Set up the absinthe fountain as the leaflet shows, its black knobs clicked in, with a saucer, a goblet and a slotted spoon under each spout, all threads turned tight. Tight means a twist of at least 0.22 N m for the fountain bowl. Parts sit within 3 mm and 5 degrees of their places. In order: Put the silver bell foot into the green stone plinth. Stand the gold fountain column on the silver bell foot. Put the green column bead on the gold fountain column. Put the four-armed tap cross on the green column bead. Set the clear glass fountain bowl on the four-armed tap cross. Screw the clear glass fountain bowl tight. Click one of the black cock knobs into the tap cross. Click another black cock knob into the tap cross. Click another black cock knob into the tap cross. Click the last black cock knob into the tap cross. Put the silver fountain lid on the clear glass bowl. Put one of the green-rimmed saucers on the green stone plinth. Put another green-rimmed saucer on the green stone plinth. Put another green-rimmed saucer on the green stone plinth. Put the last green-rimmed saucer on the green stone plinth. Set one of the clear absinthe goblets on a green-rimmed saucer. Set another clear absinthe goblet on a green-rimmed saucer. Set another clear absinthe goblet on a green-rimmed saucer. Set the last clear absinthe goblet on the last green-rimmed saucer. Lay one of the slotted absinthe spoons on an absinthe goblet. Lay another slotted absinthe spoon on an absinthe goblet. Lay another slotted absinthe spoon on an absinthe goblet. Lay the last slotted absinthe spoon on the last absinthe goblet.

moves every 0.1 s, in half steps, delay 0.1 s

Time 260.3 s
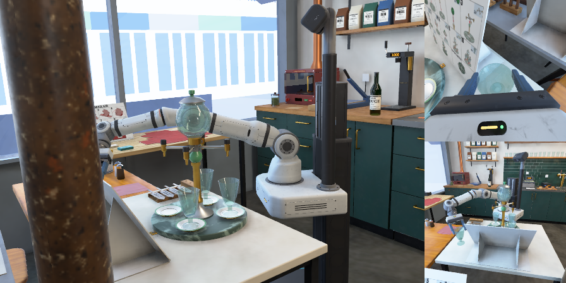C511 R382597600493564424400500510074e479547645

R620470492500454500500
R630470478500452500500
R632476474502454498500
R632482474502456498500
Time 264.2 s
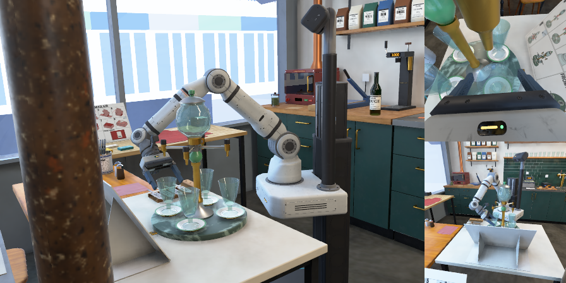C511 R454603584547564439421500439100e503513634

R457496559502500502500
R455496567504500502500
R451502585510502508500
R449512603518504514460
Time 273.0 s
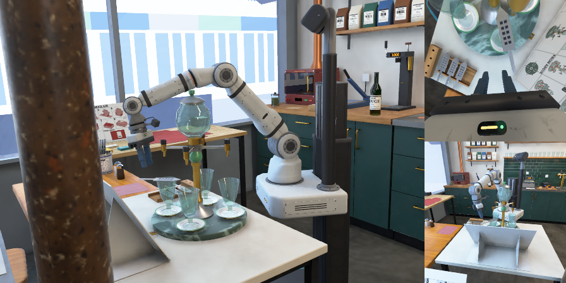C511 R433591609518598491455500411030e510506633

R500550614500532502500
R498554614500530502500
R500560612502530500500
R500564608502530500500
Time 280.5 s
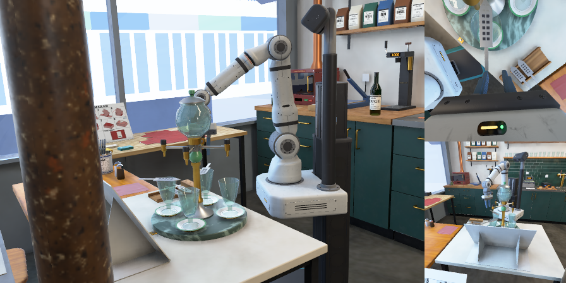C511 R483590639500599489400500505030e563483648

R421558585508462500500
R423568583506462502500
R425574581508462502500
R427580577508460504500
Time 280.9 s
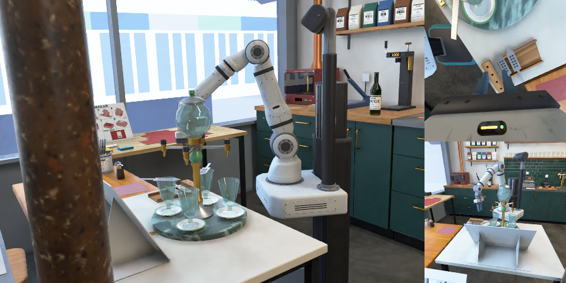C511 R468603656502600493402501479030e541488651

R431584573508460504500
R435588569506462504500
R441586561506464504500
R457576545506472504500
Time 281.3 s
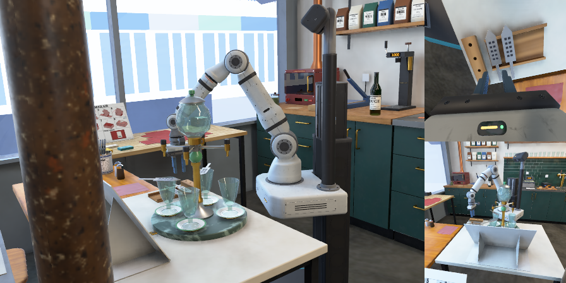C511 R455619670502600498411500454030e522497657

R472558526504482504500
R488534512
R496512504502498502500
hold
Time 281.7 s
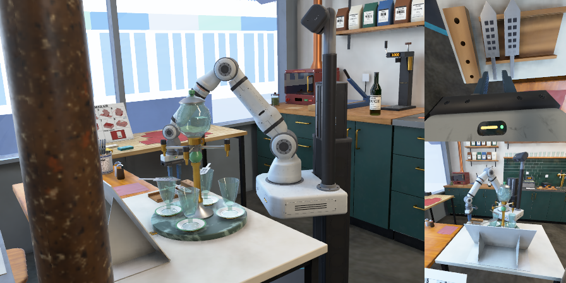C511 R451628673500600499415500447030e515502659

R500498498
hold
R500508502
R500522506500498500500
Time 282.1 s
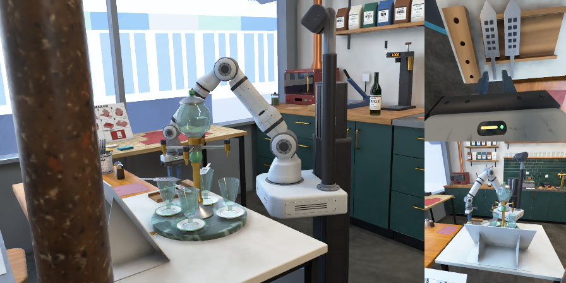C511 R451628673500600500415500447030e515502659

R500532508
R500530504
R500520500
R500508500
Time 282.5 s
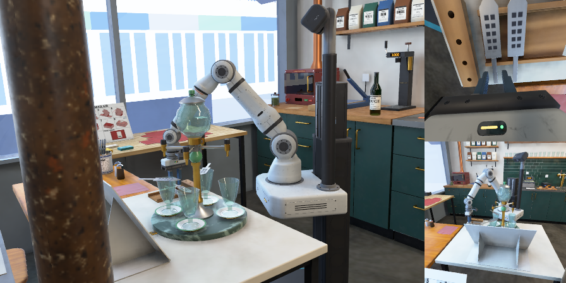C511 R451633674500600500416500446030e512504660

hold
hold
R500500500500500500470
hold
hold
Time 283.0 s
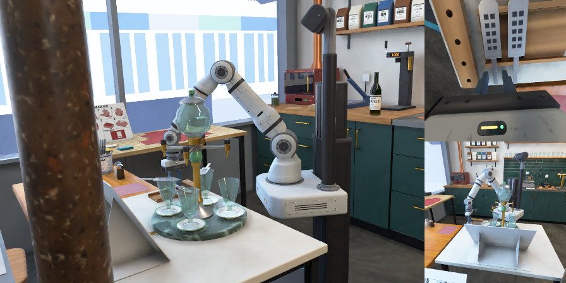C511 R451634674500600500416500446029e512505660

hold
hold
hold
hold
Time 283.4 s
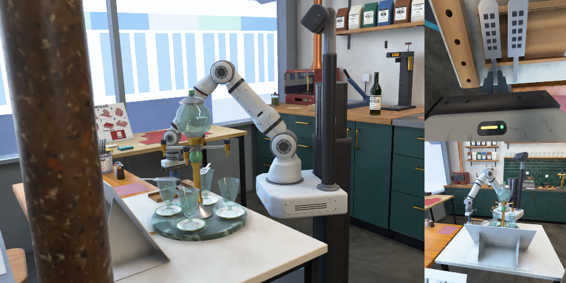C511 R451634674500600500416500446009e512505660

hold
R502480498500502500500
R506460494500508500500
R520436480500524500500
R537424463500540500500
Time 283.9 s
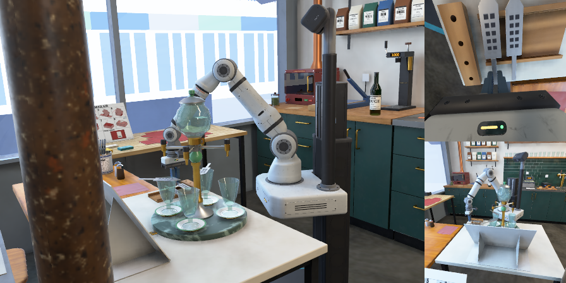C511 R453627673500600500412500452009e516501659

R553416449500552500500
R563414441500556500500
R567418435498560500500
R569420431498560500500
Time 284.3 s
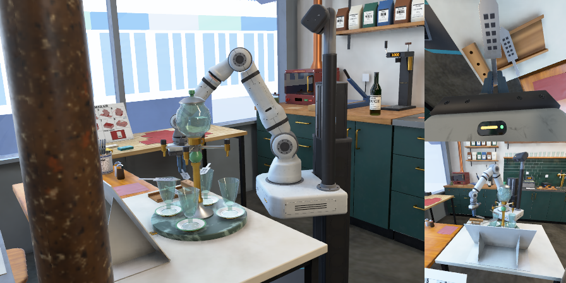C511 R464610661499600500401499488009e535490652

R575426431498560498500
R577430429500560498500
R581436427498560498500
R585442425498560500500
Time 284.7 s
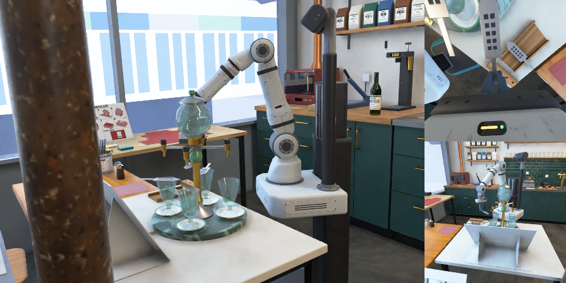C511 R479596647499600501404499529009e557484648

R587454421498558500500
R585466415498556498500
R579484409498554498500
R573500405498552498500
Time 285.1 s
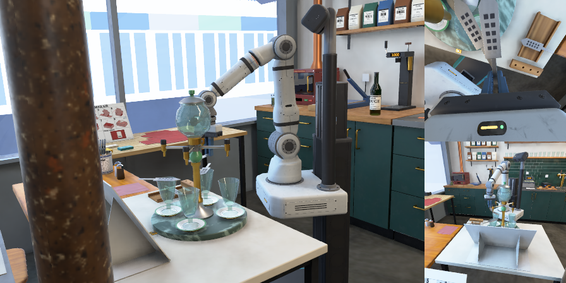C511 R496589630499600501423499564009e575483648

R573512401498550498500
R571516399498548498500
R575514399498546500500
R579508403498546500500
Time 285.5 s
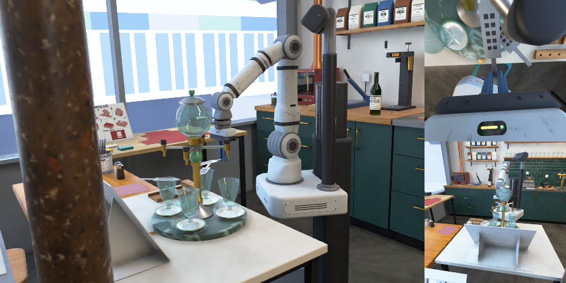C511 R510591611500600501448499586009e578483651

R581502405496546500500
R577500407496546498500
R569502403498548498500
R559502399498552498500
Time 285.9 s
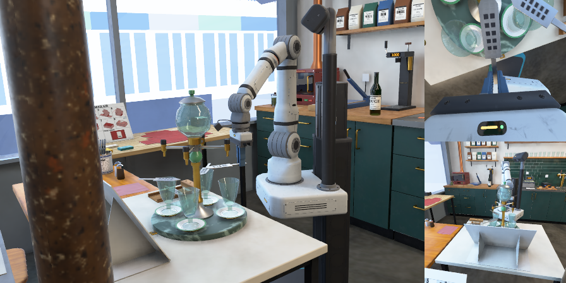C511 R525591592499600501478499598009e577483652

R539506395498554498500
R521510398498554498500
R503514414498544498500
R493512436498532500500
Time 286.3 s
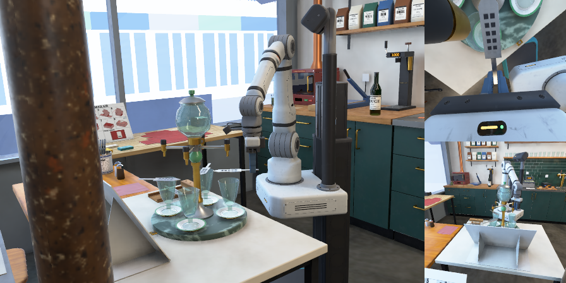C511 R531593573500600501514499599009e569483641

R492508466498518500500
hold
R500500498
hold
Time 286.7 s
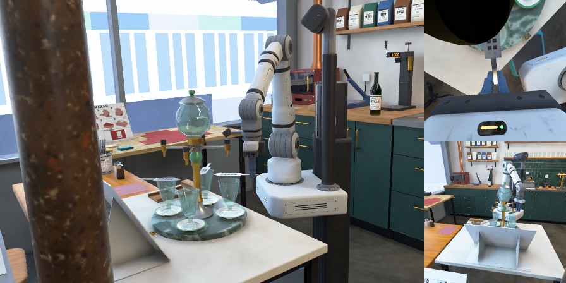C511 R530594569500600500522500598009e567484637

hold
R500514500
R502526500
R502528500
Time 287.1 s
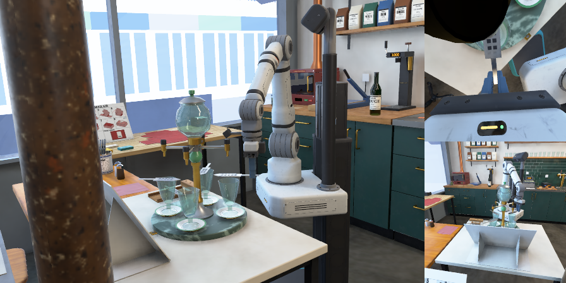C511 R530597569500600500521500598009e566484636

R500518500
R500508500
hold
R500500500
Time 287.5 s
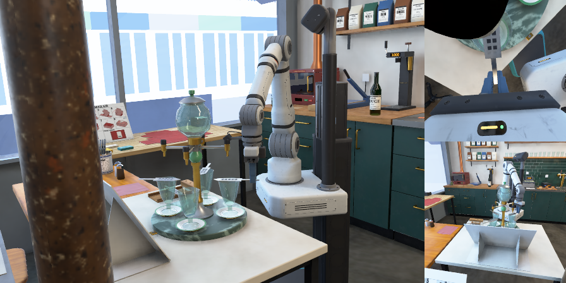C511 R530599569500600500521500598009e566484634

hold
hold
R500500500500500500521
hold
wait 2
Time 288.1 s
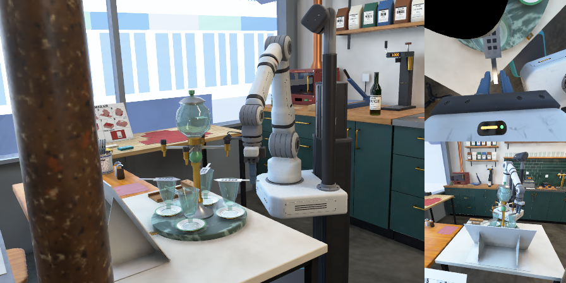C511 R530599569500600500521500598026e566484634

hold
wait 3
R500474502500498500500
R502448506500494500500
R506430532498482492500
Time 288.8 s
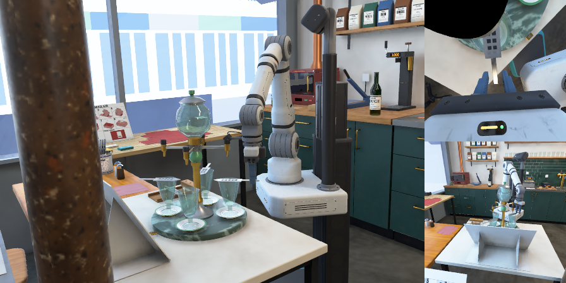C511 R530596569500600500520500598030e567484637

R509432562498468484500
R503442594500456478500
R498454610502450476500
R482470620504446478500
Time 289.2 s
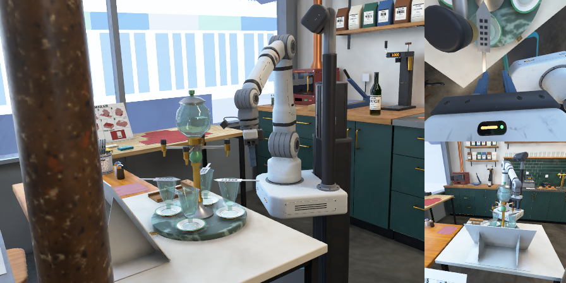C511 R531584582511599500497500600030e575483651

R462484623506442484500
R444498619506440490500
R432506613506440494500
R420514607504440498500
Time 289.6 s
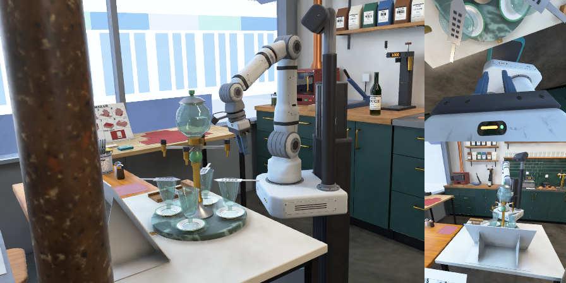C511 R523581606520598508459501591030e578483652

R411520601502440502500
R405526593500440506500
R401528587498440506500
R397532583494438506500
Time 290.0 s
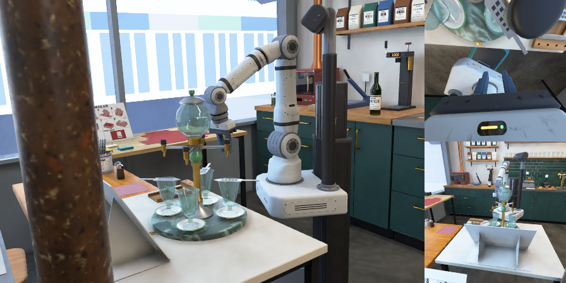C511 R506585625514598514426501568030e572483648

R393534578492438508500
R393540572490438508500
R395544568488440508500
R395552564486442506500
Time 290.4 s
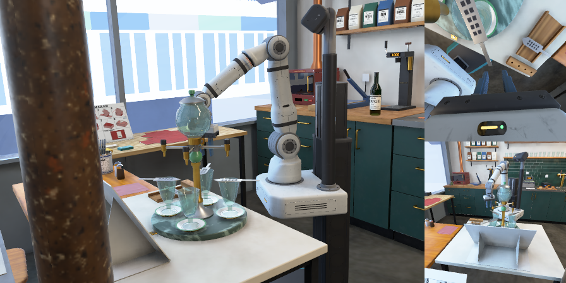C511 R485592640505599511405501531030e558484646

R397556561484444504500
R399562559482444502500
R403568557482446500500
R407572557484448500500
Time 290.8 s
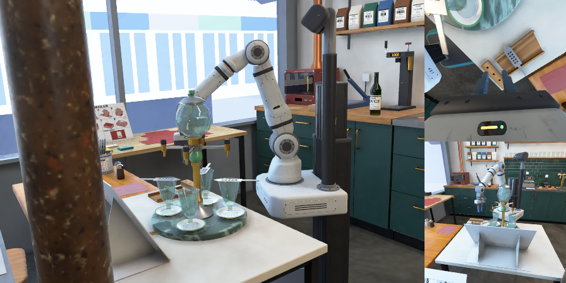C511 R468601651501600501400501498030e543487648

R411576555484450498500
R415580551484450496500
R425582547484454496500
R444572535488464496500
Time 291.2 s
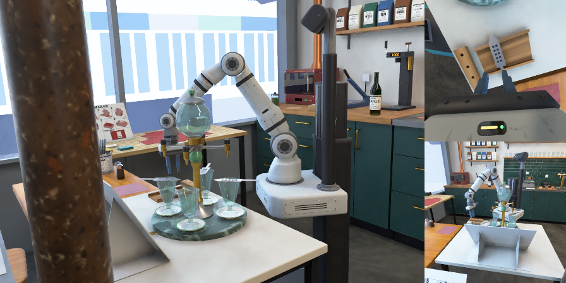C511 R448618663506599489408501460030e514503658

R466556524494474498500
R484532510498486500500
hold
hold
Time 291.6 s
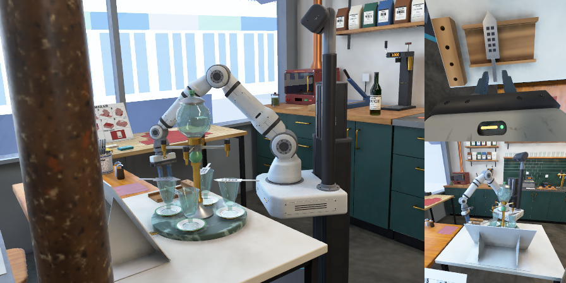C511 R442627667510598485416500446030e507509661

hold
hold
R500516504
R500530508
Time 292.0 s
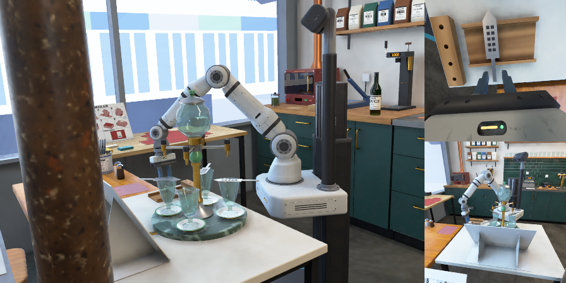C511 R442627667509598485416500446030e507509661

R500534508
R500524504
R502514500
hold
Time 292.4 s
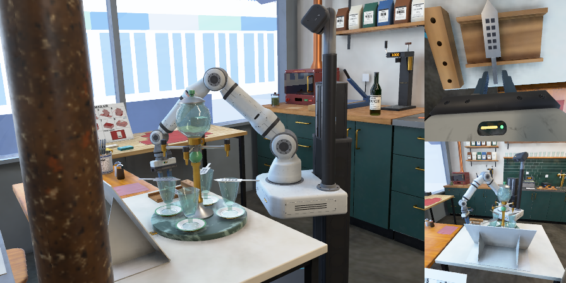C511 R442634668509598485416500446030e504512662

hold
R500498500500500500470
hold
hold
hold
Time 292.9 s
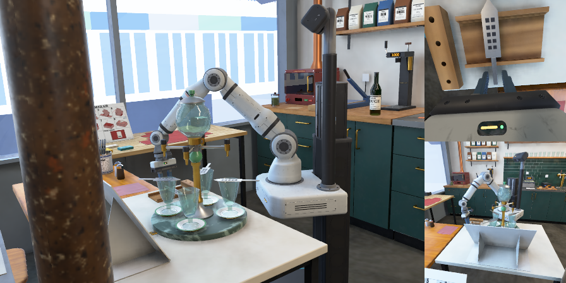C511 R442634668509598485416500446021e504512662

hold
hold
hold
hold
R500480498500504500500
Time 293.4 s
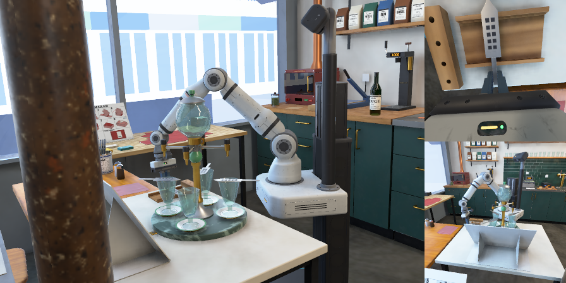C511 R442634668509598485416500446009e504512662

R498460496500510500500
R494438482500526500500
R488428468500540500500
R481420456500552500500
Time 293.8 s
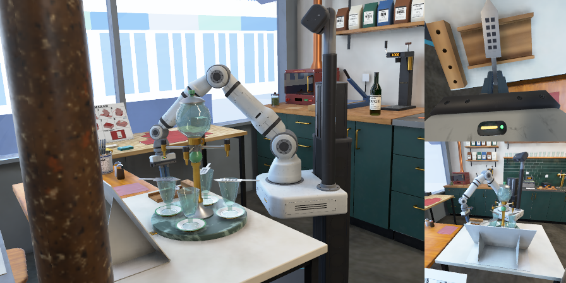C511 R440623665507599484408500460009e509507660

R479418450500558500500
R477420444498562500500
R479420440498562500500
R479424438498562500500
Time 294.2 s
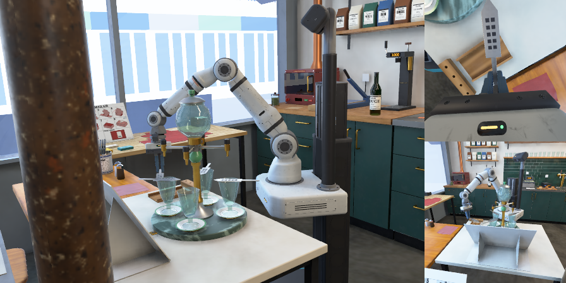C511 R436607654500598483400500501009e516501654

R479426438500562500500
R479428436500562498500
R481430434500560500500
R481432432498560500500
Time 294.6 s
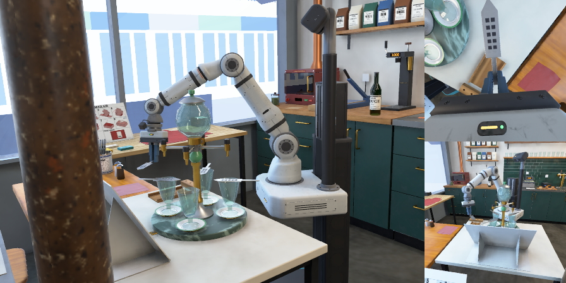C511 R432594643494599484407500538009e521498650

R483434432498562500500
R483438430498562500500
R485442426500562500500
R487444422500562500500
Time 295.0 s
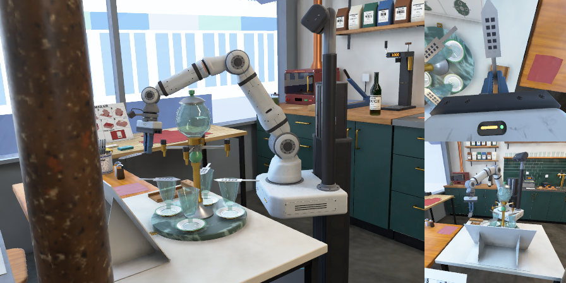C511 R428580627487599489435500576009e525495643

R489446422500562500500
R493450420498562502500
R497452418498562502500
R501456414498562500500
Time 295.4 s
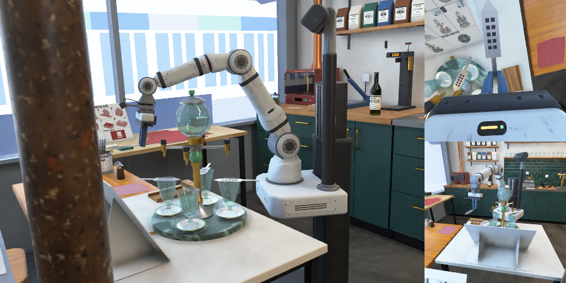C511 R427570611483598495473500596009e526495636

R505460410500562500500
R511466408500562500500
R517468406500562500500
R525472404498560500500
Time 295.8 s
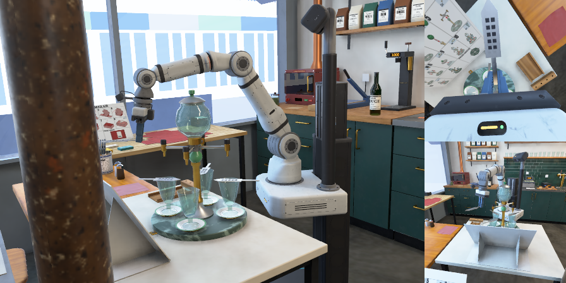C511 R429562593483598503515500599009e525498627

R533480402498560500500
R543486399498562500500
R549494399500562500500
R555504397500562500500
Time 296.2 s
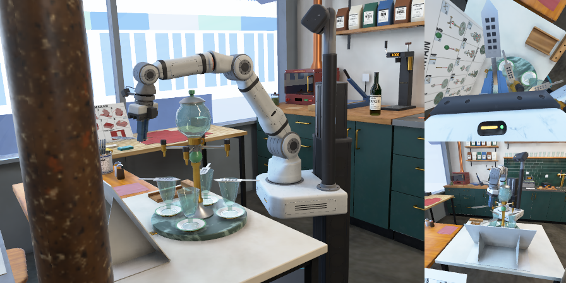C511 R436559573486599510555500584009e524501617

R561516399500562500500
R565526403498562502500
R565536409498562500500
R565548415498562500500
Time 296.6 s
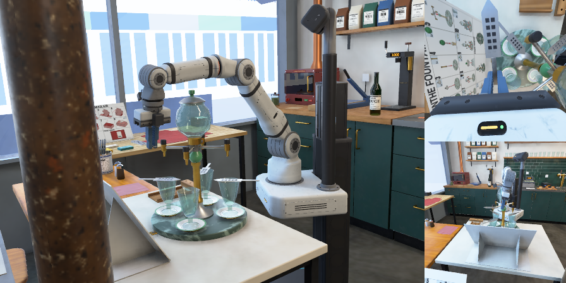C511 R449564553490598515584500553009e525506606

R561562423500560500500
R559574431500560500500
R557580437498562500500
R553586443498560500500
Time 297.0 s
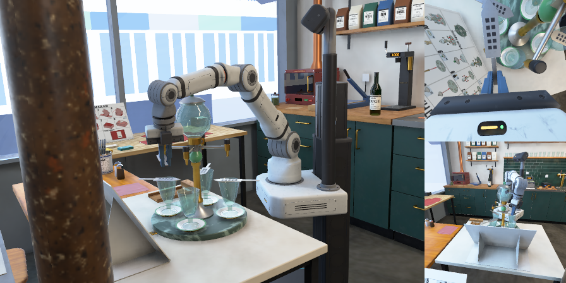C511 R459576540496598517598500519009e526510598

R547586451500556500500
R537574463500546500500
R526554476498534500500
R514526488498518500500
